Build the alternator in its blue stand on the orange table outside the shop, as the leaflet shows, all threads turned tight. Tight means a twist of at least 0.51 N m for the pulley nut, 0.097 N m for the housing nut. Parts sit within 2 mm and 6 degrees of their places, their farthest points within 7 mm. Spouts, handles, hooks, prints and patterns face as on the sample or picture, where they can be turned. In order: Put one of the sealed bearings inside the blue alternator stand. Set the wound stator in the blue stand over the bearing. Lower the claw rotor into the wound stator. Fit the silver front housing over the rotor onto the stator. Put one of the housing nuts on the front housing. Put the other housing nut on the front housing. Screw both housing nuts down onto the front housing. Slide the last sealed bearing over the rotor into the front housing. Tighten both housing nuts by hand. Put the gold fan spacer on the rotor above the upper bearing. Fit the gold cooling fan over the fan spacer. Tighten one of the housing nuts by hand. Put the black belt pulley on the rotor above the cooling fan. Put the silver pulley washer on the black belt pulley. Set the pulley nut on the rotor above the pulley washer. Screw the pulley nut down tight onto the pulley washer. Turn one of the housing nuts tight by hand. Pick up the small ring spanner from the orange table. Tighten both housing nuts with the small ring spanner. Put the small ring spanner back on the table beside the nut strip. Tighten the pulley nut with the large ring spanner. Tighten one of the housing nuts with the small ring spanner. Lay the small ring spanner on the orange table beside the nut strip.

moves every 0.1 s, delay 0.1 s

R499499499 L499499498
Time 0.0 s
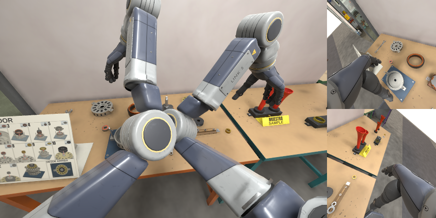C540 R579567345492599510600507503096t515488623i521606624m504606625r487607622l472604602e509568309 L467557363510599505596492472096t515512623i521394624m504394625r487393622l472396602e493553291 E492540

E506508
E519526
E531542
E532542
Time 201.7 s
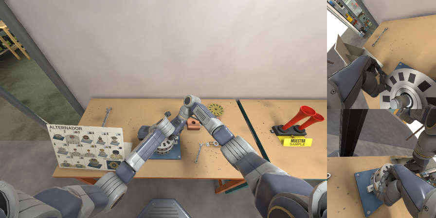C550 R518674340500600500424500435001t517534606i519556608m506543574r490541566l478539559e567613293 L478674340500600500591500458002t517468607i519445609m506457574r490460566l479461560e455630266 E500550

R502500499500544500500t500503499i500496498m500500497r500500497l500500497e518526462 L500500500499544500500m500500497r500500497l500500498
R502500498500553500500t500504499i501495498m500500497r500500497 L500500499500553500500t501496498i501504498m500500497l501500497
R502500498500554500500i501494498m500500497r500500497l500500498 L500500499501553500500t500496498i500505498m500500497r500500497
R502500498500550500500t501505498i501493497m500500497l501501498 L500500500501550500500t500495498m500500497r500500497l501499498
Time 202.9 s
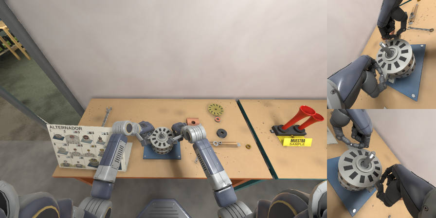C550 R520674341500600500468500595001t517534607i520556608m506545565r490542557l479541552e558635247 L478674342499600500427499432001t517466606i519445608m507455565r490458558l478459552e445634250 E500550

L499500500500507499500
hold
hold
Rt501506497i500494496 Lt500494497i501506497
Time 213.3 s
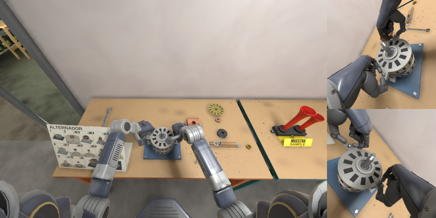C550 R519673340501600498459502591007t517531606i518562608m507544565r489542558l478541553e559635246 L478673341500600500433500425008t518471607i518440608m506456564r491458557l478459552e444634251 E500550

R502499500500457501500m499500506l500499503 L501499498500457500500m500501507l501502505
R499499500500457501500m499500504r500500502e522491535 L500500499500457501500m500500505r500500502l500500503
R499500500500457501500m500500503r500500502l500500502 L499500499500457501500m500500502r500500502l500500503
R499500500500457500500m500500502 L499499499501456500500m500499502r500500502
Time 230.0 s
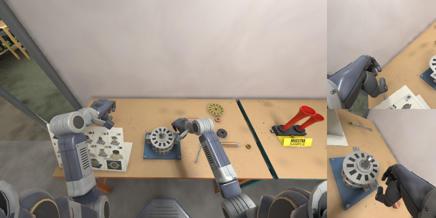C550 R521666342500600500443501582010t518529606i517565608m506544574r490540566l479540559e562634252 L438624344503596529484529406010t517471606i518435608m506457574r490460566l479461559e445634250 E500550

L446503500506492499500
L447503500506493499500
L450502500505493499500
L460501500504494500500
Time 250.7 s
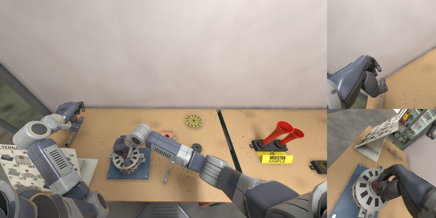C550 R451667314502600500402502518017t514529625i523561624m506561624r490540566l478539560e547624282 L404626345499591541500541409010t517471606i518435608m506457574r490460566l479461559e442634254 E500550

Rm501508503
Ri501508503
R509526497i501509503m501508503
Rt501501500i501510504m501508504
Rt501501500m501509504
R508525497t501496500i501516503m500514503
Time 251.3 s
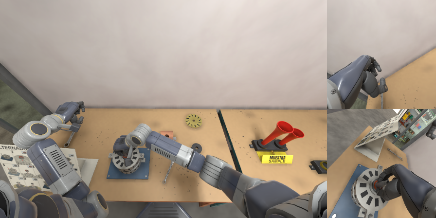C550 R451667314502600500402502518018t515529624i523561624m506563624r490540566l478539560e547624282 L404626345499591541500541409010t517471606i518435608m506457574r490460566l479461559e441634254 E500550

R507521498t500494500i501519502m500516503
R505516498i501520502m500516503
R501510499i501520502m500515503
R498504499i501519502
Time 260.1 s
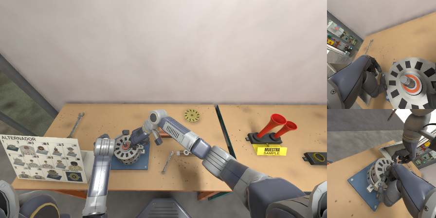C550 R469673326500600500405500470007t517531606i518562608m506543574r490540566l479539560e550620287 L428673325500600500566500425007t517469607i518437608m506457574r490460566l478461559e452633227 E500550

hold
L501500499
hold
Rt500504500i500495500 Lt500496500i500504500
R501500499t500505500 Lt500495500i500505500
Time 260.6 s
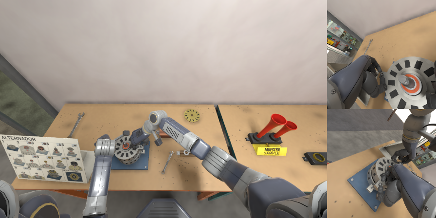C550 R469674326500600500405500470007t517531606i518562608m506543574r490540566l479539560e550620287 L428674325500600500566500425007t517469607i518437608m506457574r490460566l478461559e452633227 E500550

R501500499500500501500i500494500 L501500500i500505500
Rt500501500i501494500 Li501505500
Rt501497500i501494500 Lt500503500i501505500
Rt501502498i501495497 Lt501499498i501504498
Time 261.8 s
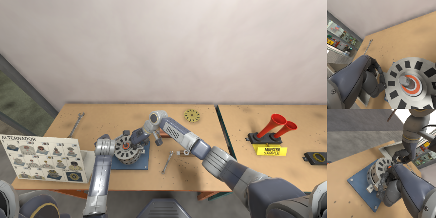C550 R469674326499600500405499470000t518535607i519556609m506544568r490540561l479540555e551620286 L428674325500600500566500425000t518465606i519443609m507457570r490459563l479460556e452633227 E500550

Rm500500497r500501497l500501498 Lt501491496i501510494
hold
Lt501490495i501511493m500500499r500500499l500500499
Rm500501498r499501499l500501499
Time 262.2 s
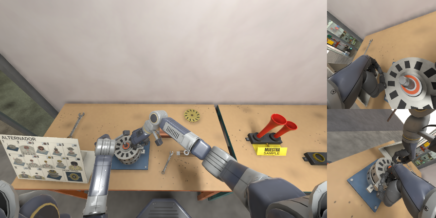C550 R469674326499600500405499470000t518535607i519556609m506544565r490541557l479541552e551620286 L429674326500600500566500425000t518465606i518443609m507457569r490459562l479460556e452633227 E500550

Lt501489494i503512492m500499499r500499499
hold
Rr500502499 Lt501488494i503513492m500500499r500499499l500500499
Lt501487493i503514491
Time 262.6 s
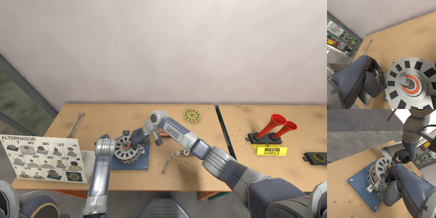C550 R469674326499600500405499470001t518535607i519556609m506545563r490542556l478542551e551620286 L429674325500600500566500425000t518465606i518443609m507456568r490459561l478460555e452633227 E500550

hold
Lt501486492i503515490m500500499r500500499
hold
Lt501485491i503516489
R501501498500501499500
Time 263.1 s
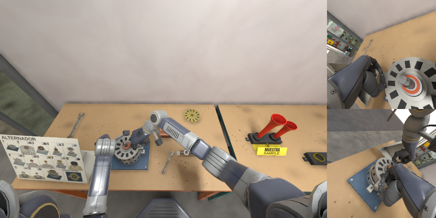C550 R469674326499600500405499470001t518535607i519556609m506545563r490543556l478542551e551620286 L428674325500600500566500425000t519465606i519443609m507456567r490458559l478460554e452633227 E500550

Lt501484490i503517488m500500499r499500499l500499499
hold
R501501498500499500500 Lt501483490i504518488
hold
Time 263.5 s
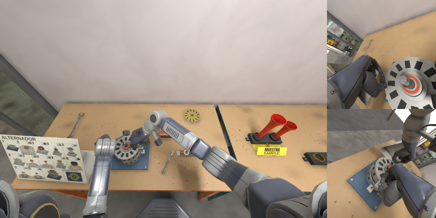C550 R469674326500600500404500470001t518535607i519556609m506545563r490543556l478542551e550620286 L428674325500600500566500425000t519465606i519443609m507456566r490458559l478459553e452633227 E500550

Lt500482489i504519486m500499499r500499499l501500499
hold
R502501498500503500500 L501500499500503500500t501481488i505520485
R502502498500518500500 L502500500500518499500
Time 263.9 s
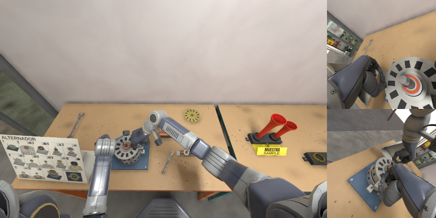C550 R469674326500600500405500470001t518535607i519556609m506545563r490543556l478542551e550620287 L428674325500600500566500425000t519464606i519443609m507455565r490458558l479459552e452633227 E500550

R503502499500534500500 L502501500500534499500t501480487i505521484m500500499r500500499e498499493
R502502499500534501500 L502500500500533500500
R502501499500519501500 L502500500500519501500t501479486i505522483m500500499l500499499
hold
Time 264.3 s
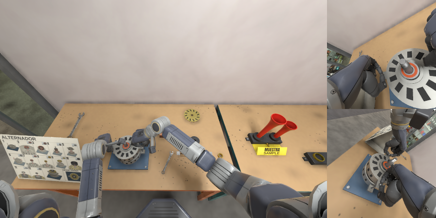C550 R469673326500600500400500510000t515535607i519555609m506545563r490543556l478542551e554626278 L428674326500600500532499405000t519464606i518443609m507455564r490458557l479459552e452633226 E500550

Lt501479485i506523482m500500499r500499499
hold
hold
R502502499500516499500 L502501499500516500500e497500502
R502503499500533499500 L502501500500533500500
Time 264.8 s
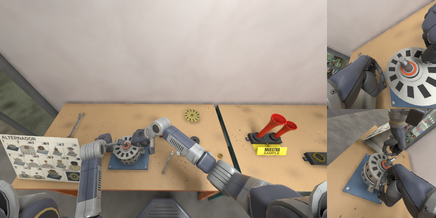C550 R469673326499600500401499511000t514535607i519555609m506545563r490543556l478542551e555626277 L428674326500600500530500405000t519464606i518443609m507455563r490457556l478458551e452633226 E500550

R502503499500535500500 L502501500500535500500
R502502498501521501500 L502501500501521500500
hold
R501502498500501500500t508524483i505478483
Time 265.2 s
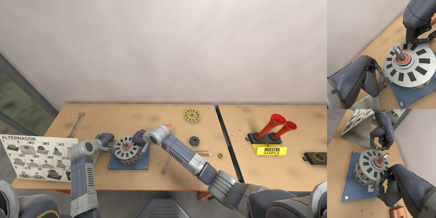C550 R470674326500600501413499550000t514535607i519555609m506545563r490543556l478542551e555630268 L428674326500600500490500400000t519464606i518444609m507455563r490457556l478458551e452634230 E500550

hold
hold
R501503498499520500500e490506483 L502501500499521500500
R501503497499540500500e481508471 L503501500499540500500
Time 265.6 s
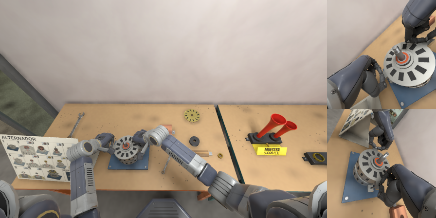C550 R470674326500600501414499551000t515535607i519555609m506545563r490543556l478542551e554630268 L428674326500600500489500401000t519464606i518444609m507455563r490457556l478458551e452634230 E500550

R501503496500534500500 L503501500500534499500
R500503497501515500500 L503501500501516499500
R500503497500504500500 L502501499
Rt508524482i505479484 Lt499478485i505522482
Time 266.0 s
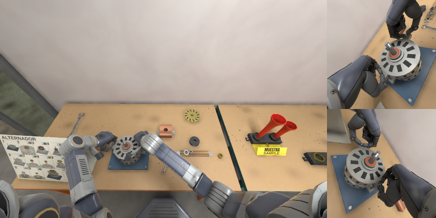C550 R470674326500600501441499581000t514535607i519555609m506545563r490543556l478542551e550633260 L429674327501600500450501413000t520465607i518444609m507455563r490457556l478458551e451635241 E500550

hold
hold
R500504496500521500500e487501492 L502502499499522500500
R500504495500541500500e475500489 L503502500499542500500
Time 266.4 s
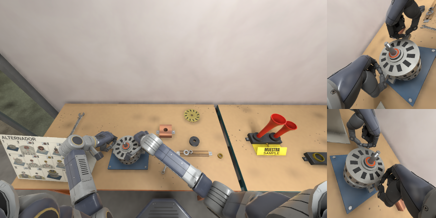C550 R470674326500600501442499581000t515535607i519555609m506545563r490543556l478542551e549632260 L428674327501600500450501414000t519465607i519444609m507455563r490457556l478458551e451635241 E500550

R499504495500534500500e479499493 L502502500500534500500
hold
R498504496
L501502499500501500500
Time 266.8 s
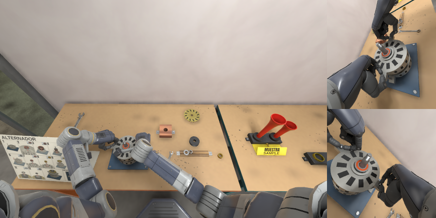C550 R471674326500600501480499598000t514535607i519555609m506545563r490543556l478542551e542632257 L429674327500600500419500441000t519465607i519445609m507455563r490457556l478458551e449634253 E500550

hold
hold
L501502499500501500500
hold
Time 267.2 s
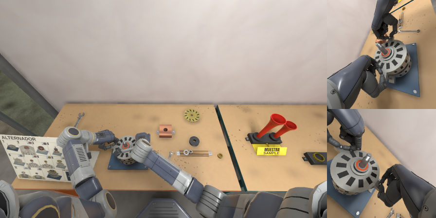C550 R470674326500600501480499598000t515535607i519555609m506545563r490543556l478542551e542632257 L429674327500600500419500441000t519465607i519445609m507455563r490457556l478458551e448634254 E500550

R498504496499501500500t504513492i502489493 Lt499487493i502512492
Rt499500500i500499500 Lt501500500i500501500
Rt499498500i499501500 Lt500502500i499499500
Rt500497500i498503500 Lt500503500i499497500
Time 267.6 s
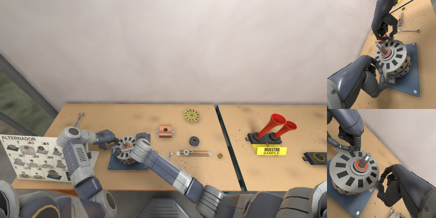C550 R471674326500600501481499598000t515535606i521555609m506545563r490543556l478542551e542632257 L429674327500600500419500441001t519466607i520445608m507455563r490457556l478458551e448634254 E500550

Rt500495501i499504500 Lt500504500i499495501
Rt501494500i499508500m500499503r500499502l500499502 Lt500505500i499492500m500501503r500501502l500501501
Rt501498500i498508500m500500506r500497503l500499504 L500499499t499501500m500501506r500502505l500500503
R501499499499500500500t502501500m500500506r500499505l500499503 L501497500t499498500m500500506r500501504l500501504
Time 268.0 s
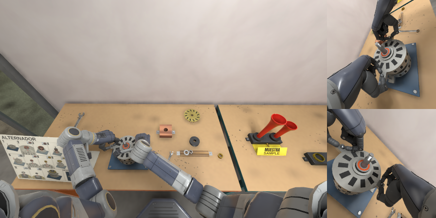C550 R470675325500600500481500598007t515530607i519559608m506544564r490543556l478541552e542632257 L429674327500600500419500442007t519471607i518440608m507456564r490457557l478458551e449634253 E500550

R501498500t502502500m500500506r500499503l501499505 L501497500m499500506
R500498500t502502499i500498500m500499506r500499506l501499505 Li500501500m499500505r500502504l501503504
Rt501505497i501492497m500500501r500500503l501500502 Lr500501505l501502503
R500499499500499500500t501508496i502489496m500500497r500501498l501500498 Lm500500502r500501503l501501503
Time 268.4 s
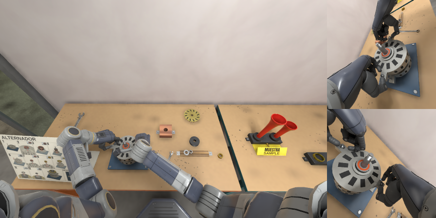C550 R470674325500600499481501598008t517531606i518564608m506543572r490540562l478539558e542632257 L429674327500600500419500442007t518469607i518436608m506456572r490459562l478460556e449634253 E500550

R501499499t500499501i500501501m500500502r500500502l500500501 Lr500500502
Rt500497502m500500502r500499503 Ll500500501
Rt500496502i499505502m500500502l500500502
Rt500498501m500500501
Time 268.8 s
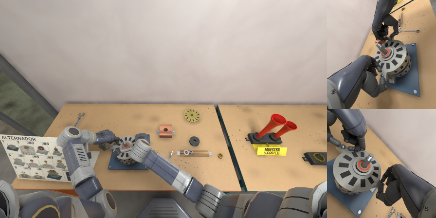C550 R470674325500600499480501598004t518533606i518561607m506543573r490540565l478539559e542632257 L429674327500600500419500442007t518469607i518437608m506457574r490460566l479461559e449634253 E500550

R501498499i500501500 L500498499
R501496499501501501500 L500496499
R501495499501490501500i500499500 L500496499500490500500
R501497499500471500500 L500498499500471501500
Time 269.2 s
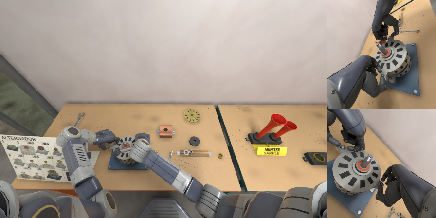C550 R470673325500600500480500598007t518531607i518563608m506543574r490540566l479539559e542632257 L429673327500600500419500442007t518469607i518437608m506456574r490460566l478461559e449634253 E500550

R501499500500459500500 L501499498500458501500
R501499500500456501500 L501499497501455500500
R501499499501456501500 L501499497501456500500
R500500500501456501500 L500500498501457500500
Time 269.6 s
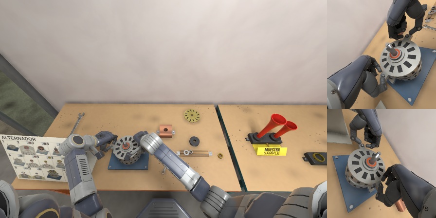C550 R470673326500600499434501575007t518531607i518563608m506543574r490540566l479539559e546633257 L429673326500600499460499409007t518469607i518437608m506456574r490460566l478461559e451635238 E500550

R499500500500457500500 L500500499501457500500
R499499500500458500500 L500499499500458500500
R499499499500459500500 L501499499500459500500
R500499498500459501500 L501499498501458500500
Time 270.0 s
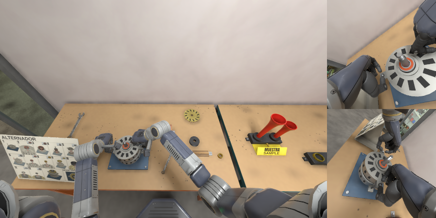C550 R469673326500600500402500521007t518531607i518563608m506543574r490540566l479539559e545630266 L429673326500600499522499402007t518469607i518437608m506456574r490460566l478461559e450633226 E500550

R500499498500458501500 L501499498501457500500
R500499498500456500500 L500499498500455500500
R499499498500455500500 L500499498500454501500
R499499499500468501500 L500499499500467501500
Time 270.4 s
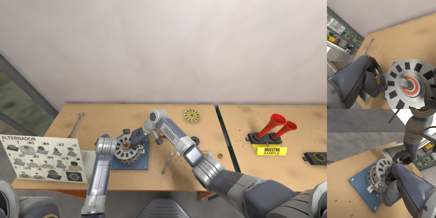C550 R469673326500600500409500459007t518531607i518563608m506543574r490540566l479539559e540622282 L429673325501600500575499434007t518469607i518437608m506456574r490460566l478461559e449634230 E500550

R501499499500486501500 L500499499500485500500
hold
hold
hold
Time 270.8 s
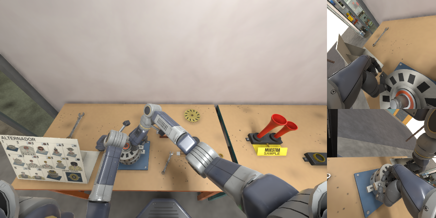C550 R469673325499600499425499434007t518531607i518563608m506543574r490540566l479539559e536616288 L429673325500600500592500460007t518469607i518437608m506456574r490460566l478461559e449635235 E500550

hold
hold
R500501500 L500501500
hold
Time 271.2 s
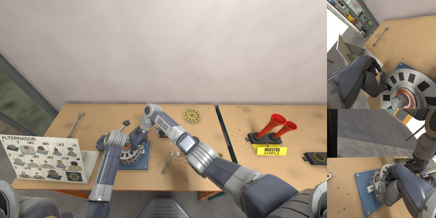C550 R469673325499600499425499434007t518531607i518563608m506543574r490540566l479539559e535616288 L429673325500600500592500460007t518469607i518437608m506456574r490460566l478461559e448635236 E500550

L501500499
hold
hold
R501501499501500499500t500505500i501495500 L501501499t500496500i501506500
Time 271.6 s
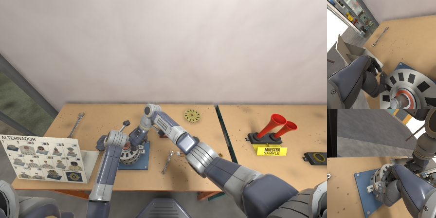C550 R469673325499600499425499434007t518531607i518563608m506543574r490540566l479539559e535616288 L429673325500600500592500460007t518469607i518437608m506456574r490460566l478461559e449635236 E500550

R501503499 L501502499500501501500
R501502499i501495500 Lt500496500i501506500
Rt500498500i500495500 L500500498500500500500i500506500
Ri500495500 Li500501499
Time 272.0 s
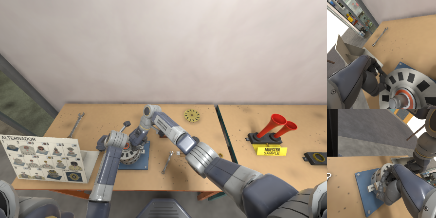C550 R469674325500600500425501434001t517535607i519558608m506543574r490540566l479539559e535616288 L429674325499600500591501459000t518465607i519442609m506456574r490460566l478461559e448635235 E500550

Rt500502498i500496498 L501500499t500499497i501505496
Ri501497497m500500499r500500499l500500499 Lt501489492i503513491m500500498r500500498l501499498
Rt500505498i501496497m500500498r500501498 Lt502482487i504520486m500500497r500500497
Ri501495498l500500498 Lt503479486i505521484m500500497r500500497l501499497
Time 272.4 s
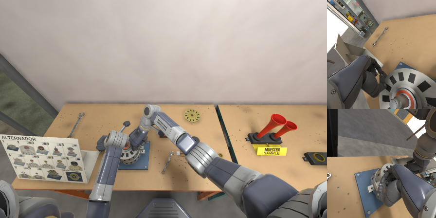C550 R469674325500600500425501434001t517534606i519556608m506543574r490540565l478539559e535616288 L429674325500600500591500459000t518465606i518443608m506456573r490460565l479461559e449635236 E500550

Rt501506497i501494497m500500498r500501498 Lt503478485i505522484m500500497r500500497
Ri501493496m500500498l501500498 L502499499m500500497r500500497l500500498
Rt501507497 Lt503478485i505523483m500500497r500500497l500500498
Lm500500497r500500497l500500498
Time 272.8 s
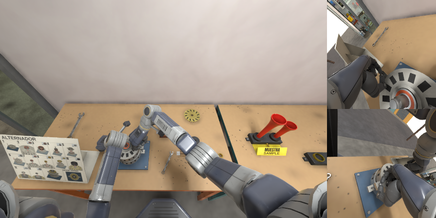C550 R469674325500600500425501434001t518534607i519556608m507543571r490541563l478540557e535616288 L429674325500600500591500459000t518465606i519443609m506456569r490460561l479460555e449635236 E500550

Rt501508496i502492496m500500499r500500499
Rt501509495i502491495l500500499 Lm500500497r500499497l500499498
hold
Rt500510495i501490494m500500499r500500499
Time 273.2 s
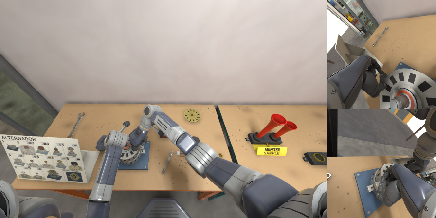C550 R469674325500600500425500434001t518534607i519556608m507543570r490541562l479540556e535616288 L429674325500600500591500459000t518465607i519444609m506456566r490460558l479460553e449635236 E500550

Lm500499498r500499499l500499499
Rt501511494i502489493m500500498r500500499l500501499
hold
Rt501513493i502487492r500501499 Lr499499499
R502500499500503500500 L502500499500503500500
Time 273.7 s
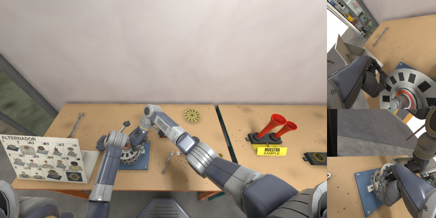C550 R469674326500600500425500434000t518534607i522556608m507543568r490541561l478540555e535616288 L429674325500600500591500459000t518465607i519444609m506455563r490458557l478458551e449635236 E500550

R502500500500520500500 L502500499500520500500
R502500501501534500500t503514492i502486491m500501499r499500499l500500499 L502500500500534500500
R502499500501526501500 L502499500500526500500
R502499500500510501500t504516491i503486491
